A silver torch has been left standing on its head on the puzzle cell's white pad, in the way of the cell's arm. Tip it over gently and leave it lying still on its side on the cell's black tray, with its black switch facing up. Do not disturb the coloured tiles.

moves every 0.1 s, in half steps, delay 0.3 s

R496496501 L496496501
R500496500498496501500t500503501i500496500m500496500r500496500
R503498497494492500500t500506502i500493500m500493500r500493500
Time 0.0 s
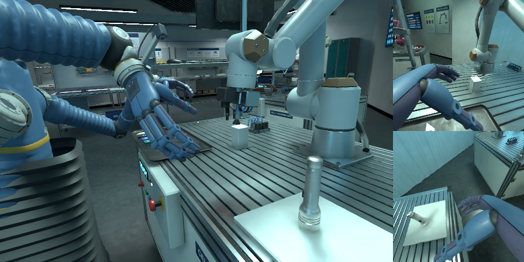C515 R498530361571566522497534406116t515473639i523611642m506611642r489611637e389479276 L479533526547566441415516450116t515527639i523389642m506389642r489389637e368590604

R509498495490488502500t500509502i500490500m500490500r500490500
R512500493486482503500t500510501i500490500m500489500r500489500
R519502493482476504500t500509503i500489500m500489500r500489500 L498498501
R522502492478472504500t500509501i500489500m500489500r500489500
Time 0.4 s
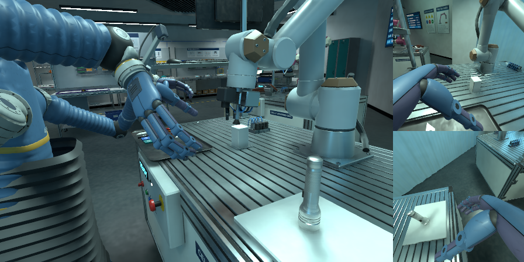C515 R499530361570568522501531405113t515477640i523605642m506606642r489606637e388479276 L479533526547566441415516450116t515527639i523389642m506389642r489389637e368590604

R523502493475472503500t500508501i501500500m500501500r500495500
R521504494475472503500t500514502i500496500m500498500r500496500
R522504496475472503500t499497501i500498500m500498500
R523502498475470503500i500495500m500495500r500496500
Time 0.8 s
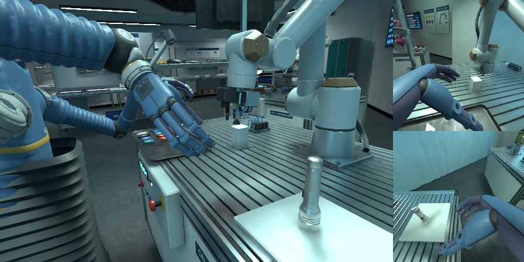C515 R503532359564573525517518403087t515490643i523592642m506592642r490592637e387477277 L479533526547566441415516450116t515527639i523389642m506389642r489389637e368590604

R523502500475472501500t500495497i500496500m500495500
R523504500473472502500t501504497
R522506502473472502500
R523504504475472501500t500505500m500499500
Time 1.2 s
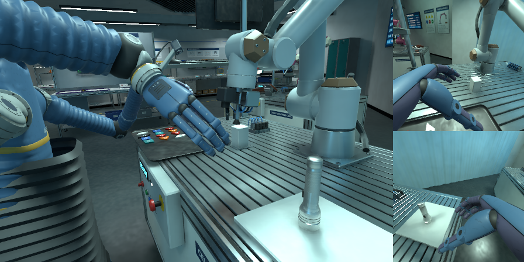C515 R508533358556579524537501407086t514489644i523589642m506590642r490589637e388474278 L479533526547566441415516450116t515527639i523389642m506389642r489389637e368590604

R524504506475474501500i500498500m500499500
R524504506473474502500t500514504i499491499m500495499
R522506507472474500500t500501500i500501500m500499500
R521506509472474500500t500502500i500499500m500499500
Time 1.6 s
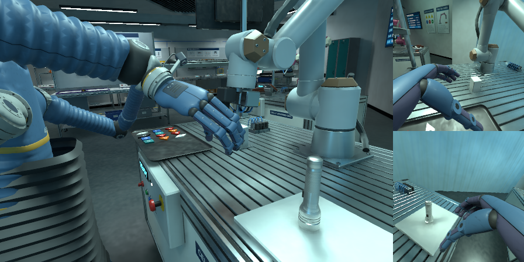C515 R514536358551584519555485418078t515494642i523587642m506587642r490588637e390472279 L479533526547566441415516450116t515527639i523389642m506389642r489389637e368590604

R521506509472474500500t500494498i500505501m500503501
R523506510472474500500i500502500m500502500
R521508511472474500500
R519510512471476502500
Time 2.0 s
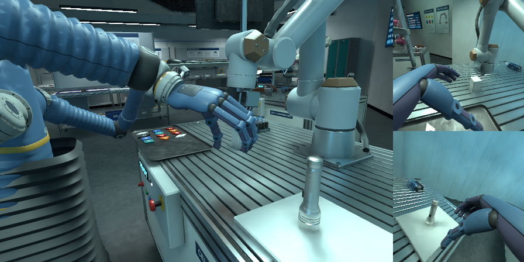C515 R519538359547588510569471434072t515498643i523584642m506585642r490588637e394470281 L479533526547566441415516450116t515527639i523389642m506389642r489389637e368590604

R520508514470476501500
R523506515470476501500
R520508514470476501500
R520508514470476501500
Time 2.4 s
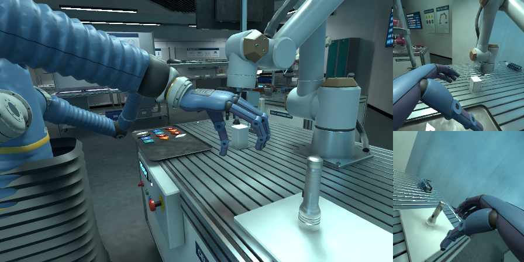C515 R524541361545589500580460455076t515496642i523587642m506587642r490588637e399468284 L479533526547566441415516450116t515527639i523389642m506389642r489389637e368590604

R519510516470476501500
R519510516470478501500
R519510516470478501500
R521510516470478501500
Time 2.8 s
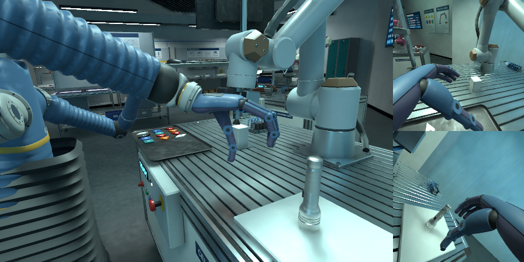C515 R529543363545588488586453479076t515496642i523587642m506587642r490588637e404465288 L479533526547566441415516450116t515527639i523389642m506389642r489389637e368590604

R519512516468478501500
R519512516468478501500
R519512516469480503500
R518512514469480503500
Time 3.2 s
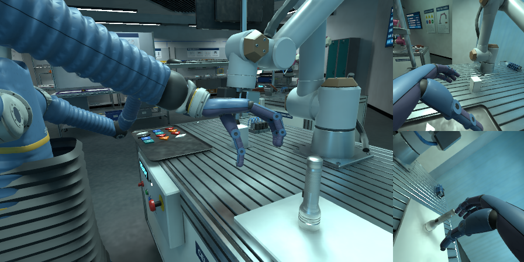C515 R534546366547585476588453504076t515496642i523587642m506587642r490588637e411462292 L479533526547566441415516450116t515527639i523389642m506389642r489389637e368590604

R516514515467480504500
R516512515467480504500
R518514514467482504500
R518514514467482504500
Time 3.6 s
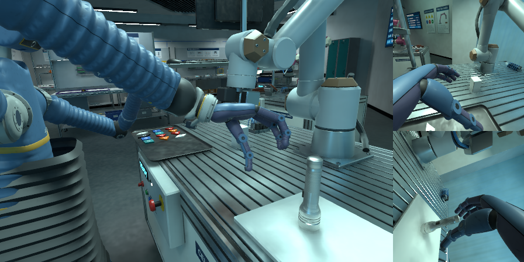C515 R538550368549579463587459528076t515496642i523587642m506587642r490588637e417457300 L479533526547566441415516450116t515527639i523389642m506389642r489389637e368590604

R518514513466482506500e541478551
R516514513466482506500e539494536
R515514511468484506500e538510522
R515514507471484507500e535518513
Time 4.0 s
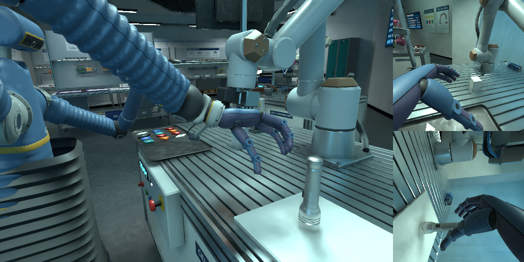C515 R543553370552570452583471548076t515496642i523587642m506587642r490588637e425450310 L479533526547566441415516450116t515527639i523389642m506389642r489389637e368590604

R513512506473486508500e530508518
R510508505477488507500e527504522
R507506506481492505500e525510514
R506504504486494503500e519514506
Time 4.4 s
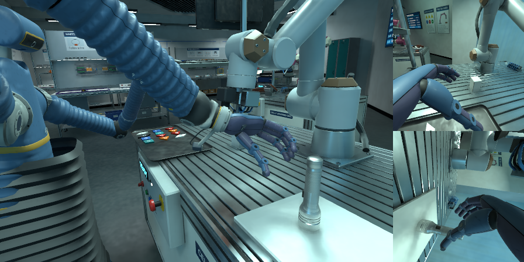C515 R547556372555561443578488562076t515496642i523587642m506587642r490588637e431450315 L479533526547566441415516450116t515527639i523389642m506389642r489389637e368590604

R503502501491496504500
R500498500496498501500e510506503
hold
hold
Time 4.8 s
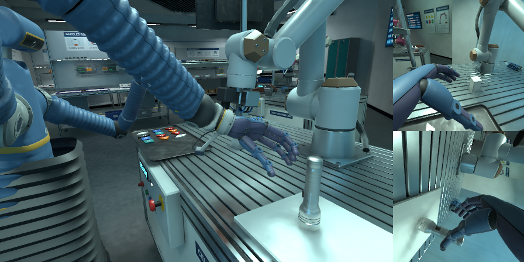C515 R549558372556556439574499567076t515496642i523587642m506587642r490588637e435451318 L479533526547566441415516450116t515527639i523389642m506389642r489389637e368590604

hold
R496496501
R494494502
R494492500
hold
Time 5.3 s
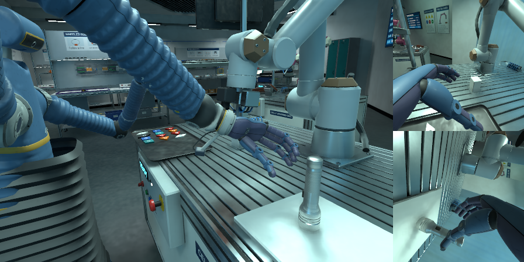C515 R549558372556555439574500568076t515496642i523587642m506587642r490588637e435451318 L479533526547566441415516450116t515527639i523389642m506389642r489389637e368590604

hold
hold
R506502493500502500500t500502500i500497500m500497500r500497500
R516508485500504500500t500505501i500494500m500494500r500494500
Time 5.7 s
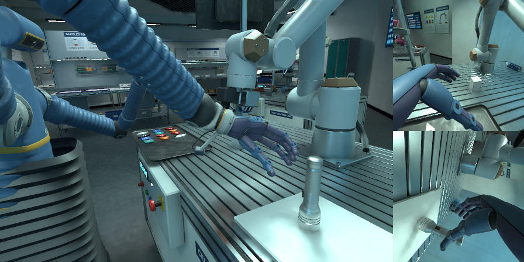C515 R548558372556555439574500568076t515496642i523587642m506587642r490588637e435451317 L479533526547566441415516450116t515527639i523389642m506389642r489389637e368590604

R525516476499512498500t500509501i500491500m500491500r500491500
R532520471499518498500t500510501i500489500m500489500r500490500
R532522471500520500500t500511501i500495500m500490500r500494500
R529520470500518500500t500504501i500495500m500495500r500495500
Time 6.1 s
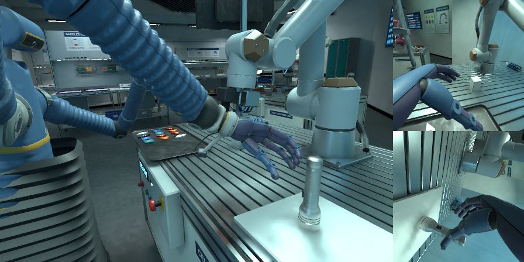C515 R551560370555555437575500566069t515499643i523582642m506583642r490583637e436452318 L479533526547566441415516450116t515527639i523389642m506389642r489389637e368590604

R521518471500514500500t500504500i500495500m500495500r500495500
R516514475499508498500t500505501i500497500m500499500r500494500
R511508483t500518502i499492498m500496499
R507506489t500501500i500498500m500498500
